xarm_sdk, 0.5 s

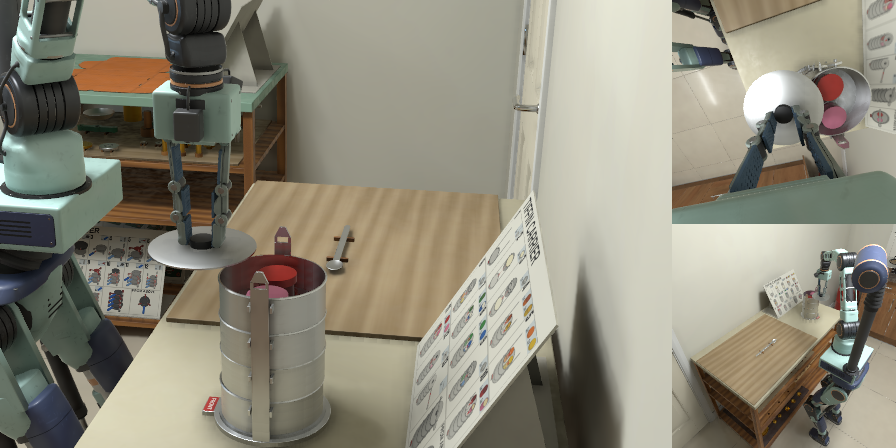R 409 -354 1105, -1 1 -100, 100 2 -1, 30. Base. Camera 748 -1457 1552, -14 92 -36, 99 16 2
arm.set_servo_cartesian([409.0, -354.4, 1104.8, -179.7, -0.8, 91.0])
arm.set_gripper_position(186)
base.move(0.0, 0.0, 0.0)

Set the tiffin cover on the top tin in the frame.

arm.set_servo_cartesian([416.2, -373.9, 1105.1, -179.9, -0.4, 91.0])
arm.set_gripper_position(133)
base.move(-0.1, 0.0, 0.0)
